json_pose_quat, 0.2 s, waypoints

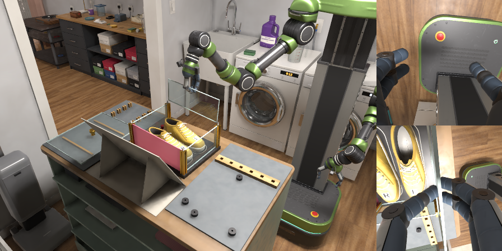R 611 -512 1136, -14 -3 -99, -99 7 14, 0, tips 0 -8 145, 12 7 146, -12 7 146. L 186 140 587, 0 0 -100, 0 -100 0, 83, tips 0 51 145, 12 -49 147, -12 -50 146. Base. Camera 1617 195 1748, -68 -49 -55, -59 81 0
{"right": {"position": [0.611, -0.512, 1.136], "rotation": [0.059, 0.680, -0.730, -0.037], "gripper": 0.000, "thumb": [0.000, -0.008, 0.145], "index": [0.012, 0.007, 0.146], "middle": [-0.012, 0.007, 0.146]}, "left": {"position": [0.186, 0.140, 0.587], "rotation": [0.002, -1.000, 0.000, 0.002], "gripper": 0.083, "thumb": [0.000, 0.051, 0.145], "index": [0.012, -0.049, 0.147], "middle": [-0.012, -0.050, 0.146]}, "base": [0.000, 0.000, 0.000]}

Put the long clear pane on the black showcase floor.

{"right": {"position": [0.609, -0.513, 1.134], "thumb": [0.000, 0.015, 0.132], "index": [0.012, -0.016, 0.134], "middle": [-0.012, -0.017, 0.133]}, "left": {"rotation": [0.002, -1.000, 0.000, 0.003], "gripper": 0.084}}
